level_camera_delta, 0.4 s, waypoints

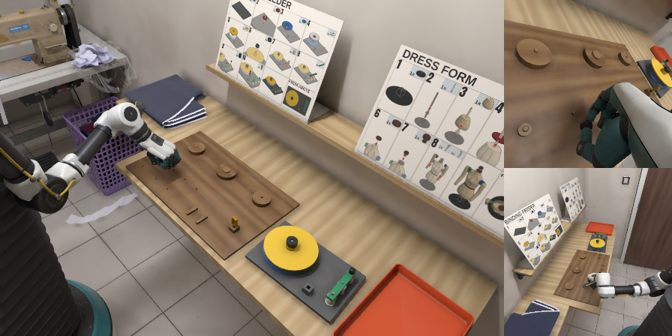R -217 882 985, 0 100 0, 100 0 -8, 3, tips 18 33 106, 18 58 108, 7 44 70, -10 40 61, -21 39 56. Base. Camera 919, 5 66 75, 100 -8 0

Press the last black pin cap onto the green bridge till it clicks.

R500464499500500500497t500504498i501494497m500500495r500501495l500501497 B500500500
